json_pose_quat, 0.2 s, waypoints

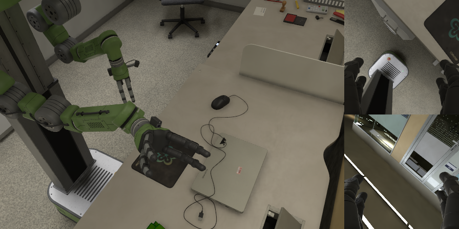R 837 -230 536, 87 -41 26, 49 71 -51, 126, tips 18 -74 147, 18 74 147, -18 74 147, -18 -74 147. L 335 191 192, 13 0 -99, 67 -73 9, 126, tips 18 74 147, 18 -74 147, -18 -74 147, -18 74 147. Camera 1016 -528 1075, -36 57 -74, 87 48 -5
{"right": {"position": [0.837, -0.230, 0.536], "rotation": [0.696, -0.035, 0.607, -0.381], "gripper": 0.126, "thumb": [0.018, -0.074, 0.147], "index": [0.018, 0.074, 0.147], "middle": [-0.018, 0.074, 0.147], "ring": [-0.018, -0.074, 0.147]}, "left": {"position": [0.335, 0.191, 0.192], "rotation": [0.026, 0.929, 0.365, 0.062], "gripper": 0.126, "thumb": [0.018, 0.074, 0.147], "index": [0.018, -0.074, 0.147], "middle": [-0.018, -0.074, 0.147], "ring": [-0.018, 0.074, 0.147]}}

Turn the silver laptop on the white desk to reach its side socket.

{"right": {"position": [0.854, -0.171, 0.571], "rotation": [0.679, -0.245, 0.493, -0.486]}}
